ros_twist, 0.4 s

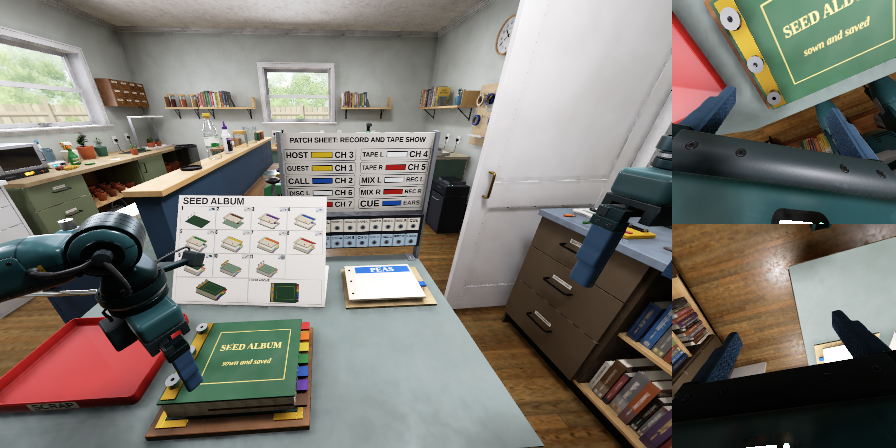R 330 -366 304, 0 0 -100, 0 100 0, 110. L 371 238 130, 1 -5 -100, -60 -80 4, 110. Base. Camera 121 -4 475, 90 -4 -43, -4 -100 0

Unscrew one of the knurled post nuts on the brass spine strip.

right_twist: {linear: {x: 0.000, y: 0.000, z: 0.000}, angular: {x: 0.00, y: 0.00, z: 0.00}}
right_gripper: {position: 0.110}
left_twist: {linear: {x: 0.000, y: 0.022, z: -0.001}, angular: {x: 0.07, y: -0.01, z: -0.03}}
left_gripper: {position: 0.110}
cmd_vel: {linear: {x: 0.000, y: 0.000}, angular: {z: 0.000}}
